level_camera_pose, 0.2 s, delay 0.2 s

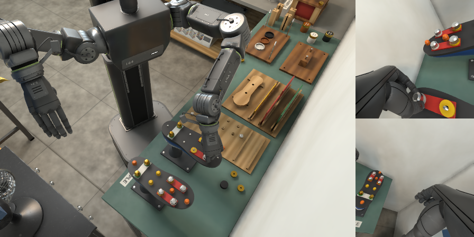R -284 539 361, 0 100 0, 52 0 -85, 81, tips 13 -10 103, 18 89 104, 3 90 105, -11 90 102, -24 88 86. L 112 816 387, 0 100 2, -23 -2 97, 5, tips 12 -27 104, 14 -52 105, 5 -37 53, -8 -34 48, -18 -34 43. Base. Camera 1015, 1 83 55, 100 -2 0
R429635340500600500552500415081t500500500i500500500m500500500r500500500l500500500 L528704347500600502477498597005t500500500i500500500m500500500r500500500l500500500 B500500500

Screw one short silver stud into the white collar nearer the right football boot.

L528704346500600500570500571000t501487496i502512496m500499499r499499499
